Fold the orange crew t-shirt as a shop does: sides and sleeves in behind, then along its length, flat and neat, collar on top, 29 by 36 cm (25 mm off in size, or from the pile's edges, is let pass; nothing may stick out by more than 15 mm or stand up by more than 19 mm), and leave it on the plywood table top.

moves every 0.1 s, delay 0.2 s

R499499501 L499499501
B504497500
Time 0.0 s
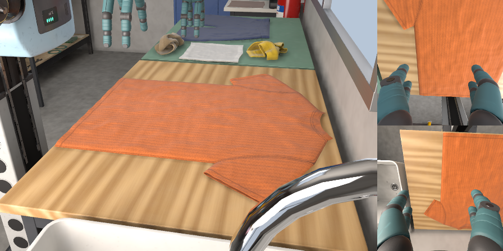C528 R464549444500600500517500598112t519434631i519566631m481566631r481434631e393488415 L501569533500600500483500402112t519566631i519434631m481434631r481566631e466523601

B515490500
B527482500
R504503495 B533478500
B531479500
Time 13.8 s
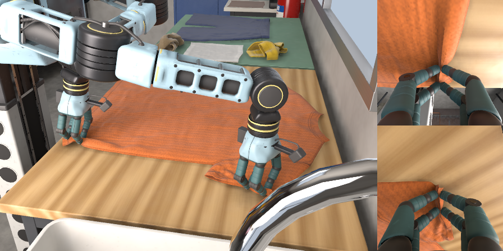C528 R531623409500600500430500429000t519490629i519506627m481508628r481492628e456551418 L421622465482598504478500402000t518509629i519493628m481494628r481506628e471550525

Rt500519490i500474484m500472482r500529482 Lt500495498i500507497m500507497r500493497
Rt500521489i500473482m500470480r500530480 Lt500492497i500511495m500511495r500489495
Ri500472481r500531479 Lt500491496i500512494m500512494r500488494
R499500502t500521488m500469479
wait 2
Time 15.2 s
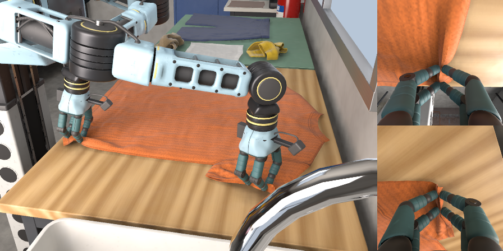C528 R531619410503600497430500428000t519490629i519506627m481508628r481492629e454549414 L421621465481598504478500402000t518509629i519493628m481494628r481506628e471550526

R500475511494496493500 L500493504500500501500
R501474514494496493500 L501492505500500501500
R501473517494495493500 L501492506
R502473520494493493500 L500492507500500501500
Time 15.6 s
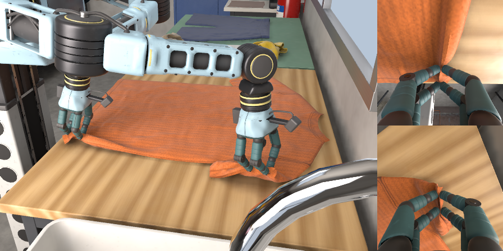C528 R532610413513599489433500425000t519490629i519506627m481508628r481492629e450544407 L422618466480598504478500402000t518509629i519493628m481494628r481506628e472549527

R502474523495492493500 L500492508
R503475526495491493500 L500492509500500502500
R503476528496490493500 L501493510
R504477531496489493500 L501493511
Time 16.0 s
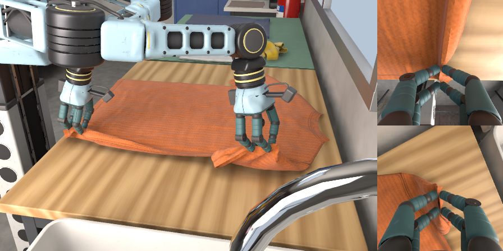C528 R533601421522596483440500420000t519490629i519506627m481508628r481492629e449540405 L422616468478598504479500402000t518509629i519493628m481494628r481506628e474548529

R505479532497488494500 L502494511501500501500
R505481534497488495500 L501494512
R505483534498488495500 L501495512
R505486534498488496500 L501495512
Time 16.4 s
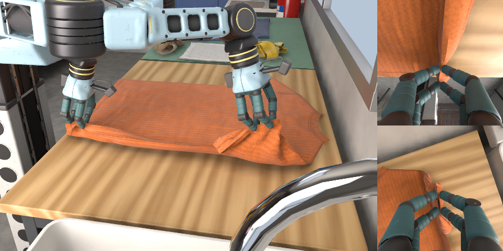C528 R535594431532593483452500412000t519490629i519506627m481508628r481492629e450537406 L423613472477597505479500402000t518509629i519493628m481494628r481506628e476547532

R505488534499488496500 L501496512
R505490533499488497500 L502496511
R505492531499489498500 L501497511
R504493528500490499500 L501497510
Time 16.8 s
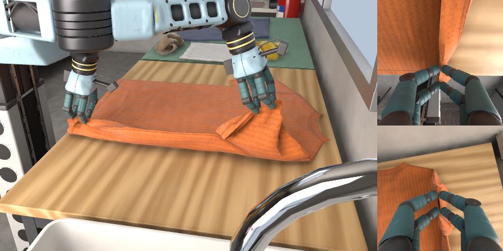C528 R538589443538591486465500406000t519490629i519506627m481508628r481491629e452535410 L424612476477597505479500402000t518509629i519493628m481494628r481506628e478546536

R504495526500491499500 L501498509
R503496522500492499500 L500498508
R502498515 L500499506
R500499507500497500500
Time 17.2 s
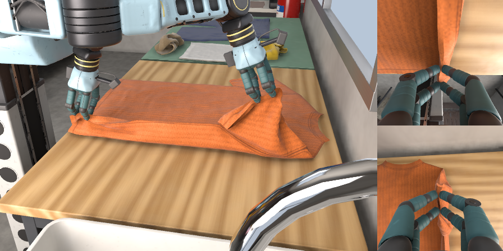C528 R540588452541591490476500403000t519490629i519506627m481508628r481491629e455535414 L424611479477597505479500402000t518509629i519493628m481494628r481506628e479545538

hold
hold
hold
R499499501
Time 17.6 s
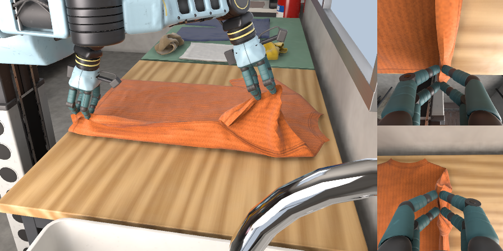C528 R541588453541591491479500402000t519490629i519506627m481508628r481491629e455535414 L425611479477597505479500402000t518509629i519493628m481494628r481506628e479545539

hold
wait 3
R500499507500498500500 L499500503
R501499513500496500500 L500499505
R502499518500494500500 L500499507
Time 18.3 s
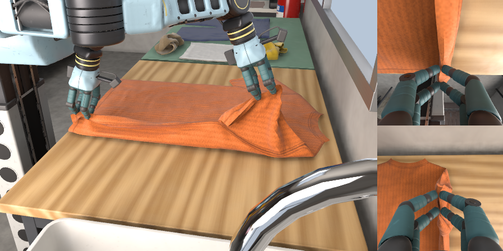C528 R541588454541591491479500402000t519490629i519506627m481508628r481491629e455535415 L424611479477597505479500402000t518509629i519493628m481494628r481506628e479545539

R503499521500492500500 L500499508
R503500524500491499500 L501499508
R504501525500491499500 L501500509
R504502527500491499500 L501500509
